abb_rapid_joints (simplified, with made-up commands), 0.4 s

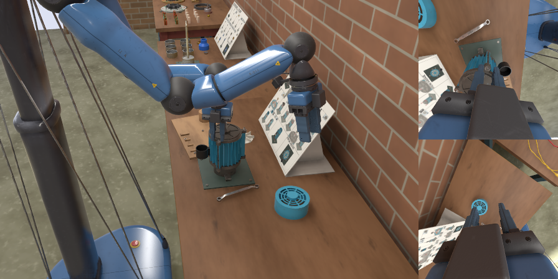R joints 8 36 83 -10 -107 36, 652 -334 366, 17 -19 -97, -74 -67 0, 46. L joints -36 17 85 0 -102 -74, 451 -56 201, 0 0 -100, -94 34 0, 21. Torso joints 829. Base. Camera 284 -1138 906, 11 83 -55, 99 -14 -2
T_ROB_R: MoveAbsJ [8.0,36.0,82.8,-10.2,-107.0,35.8], v10, fine, tool0;
T_ROB_R: g_MoveTo 46.5;
T_ROB_L: MoveAbsJ [-36.2,16.9,84.6,0.0,-101.5,-74.0], v10, fine, tool0;
T_ROB_L: g_MoveTo 21.3;
Set_torso [829.3];
Set_base [0.0,0.0,0.0];

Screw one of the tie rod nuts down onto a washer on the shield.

T_ROB_R: MoveAbsJ [7.9,35.9,82.9,-10.2,-107.1,35.9], v10, fine, tool0;
T_ROB_L: MoveAbsJ [-32.7,11.9,96.8,0.0,-108.7,-47.3], v150, fine, tool0;
Set_base [0.1,0.0,0.0];
